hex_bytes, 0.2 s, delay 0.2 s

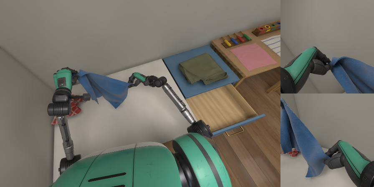R -136 708 497, -73 68 -13, -45 -32 83, 0, tips 17 36 125, 22 49 125, 6 48 126, -12 47 121, -28 88 110. L -370 489 421, -14 67 73, 12 74 -66, 1, tips 19 -37 125, 22 -54 127, 1 -52 126, -13 -47 122, -28 -49 109. Base. Camera 1714, -8 86 51, 100 9 0

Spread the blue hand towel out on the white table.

8288D77127806E47A1FFF8008008008008008008008008008008008008008008007A37CC8837E0815804FFF800800800800800800800800800800800800800800800800800800
